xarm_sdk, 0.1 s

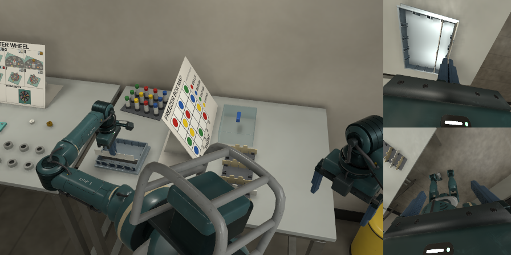R 328 -128 447, 0 0 -100, 0 -100 0, 110. L 210 669 101, 1 -1 -100, -84 -54 0, 1. Base. Camera -228 -261 1122, 50 54 -68, 72 -69 -2
right.set_servo_cartesian([328.2, -128.4, 446.6, -180.0, 0.0, 0.0])
right.set_gripper_position(850)
left.set_servo_cartesian([210.4, 669.4, 101.3, -179.9, -0.5, -57.6])
left.set_gripper_position(8)
base.move(0.0, 0.0, 0.0)

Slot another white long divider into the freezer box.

right.set_servo_cartesian([328.2, -128.4, 446.7, -180.0, 0.0, 0.0])
left.set_servo_cartesian([250.7, 693.8, 98.3, -179.6, -0.1, -57.6])
left.set_gripper_position(1)
base.move(-0.2, 0.1, 0.0)
